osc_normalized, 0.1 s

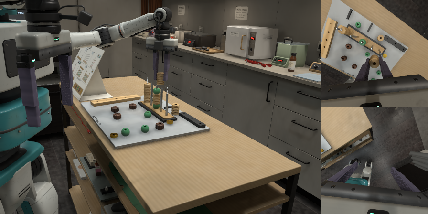R 318 -195 274, 0 0 -100, 0 -100 0, 128. L 437 478 203, -1 -1 -100, 98 -21 0, 34. Base. Camera 655 -749 493, -16 93 -32, 98 18 3

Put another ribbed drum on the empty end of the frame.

[0.000, 0.000, 0.000, 0.000, 0.000, 0.000, -1.00, 0.051, -0.001, -0.006, 0.000, 0.000, 0.000, 0.63, 0.000, 0.000, 0.000]
